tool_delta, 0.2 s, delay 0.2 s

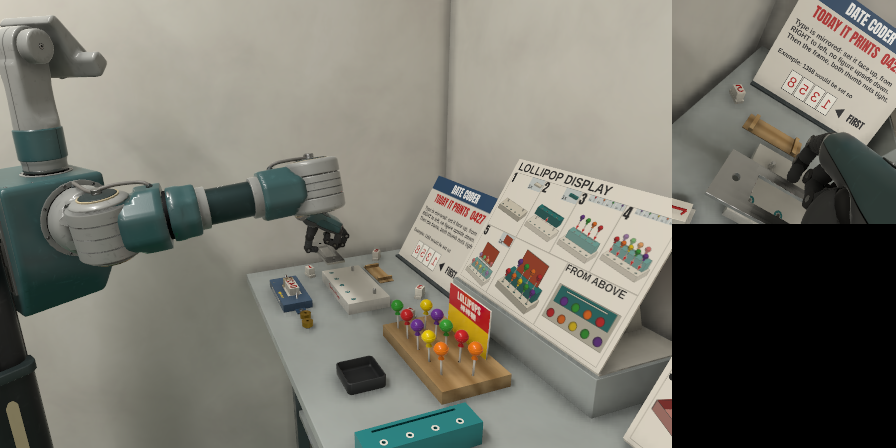R -43 481 1244, -4 99 12, 96 0 29, 26, tips 17 19 107, 17 75 108, 6 45 63, -10 42 56, -22 42 51. Base. Camera 1377, -1 31 95, 100 4 0

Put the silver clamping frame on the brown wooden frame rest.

R518597504499500500485t501510498i501490497m500500500r500500500l500500500 B500500500
